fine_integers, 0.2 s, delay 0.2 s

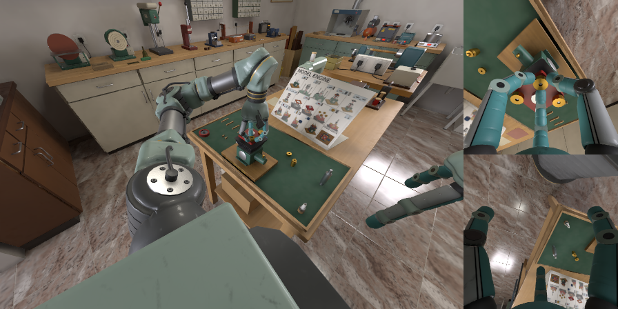R 383 -4 292, 0 0 -100, 0 100 0, 142, tips 0 -82 147, 71 41 147, -71 41 147. L 374 428 173, 0 0 -100, -100 -3 0, 21, tips 0 19 147, 16 -9 147, -16 -9 146. Base. Head 59 45. Camera 67 72 539, 37 61 -70, 85 -52 0
38269,-350,29242,-25,-31386,8,14210,0,-8184,14667,7072,4082,14673,-7070,4080,14674,37440,42783,17272,-22514,21858,13,2145,0,1867,14707,1615,-928,14736,-1644,-927,14648,0,0,0,10220,7786

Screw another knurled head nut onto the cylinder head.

38300,-306,29225,-25,-31387,10,14210,0,-8180,14669,7068,4079,14675,-7068,4079,14675,37391,42758,17007,-22521,21900,23,378,0,742,14210,126,-108,13956,-284,-193,13953,5,-7,-2,10212,7788
